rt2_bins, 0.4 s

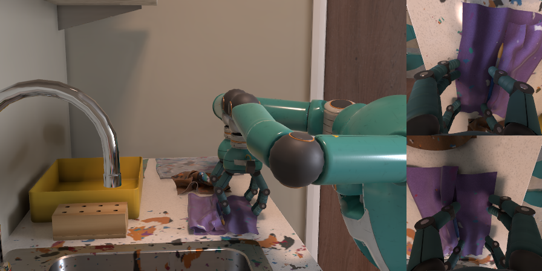R 424 -61 26, 1 0 -100, -100 0 -1, 51, tips 0 -34 145, 12 34 146, -12 34 146. L 428 50 28, 2 0 -100, 100 -1 2, 51, tips 0 35 146, 12 -33 147, -12 -33 147. Base. Camera 637 1159 412, -11 -98 -18, -99 11 -1

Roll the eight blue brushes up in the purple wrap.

0 131 128 142 128 131 129 124 128 125 128 128 132 128 128 132 128 131 128 142 128 130 128 124 128 131 128 128 125 128 128 125 128 128 128 128
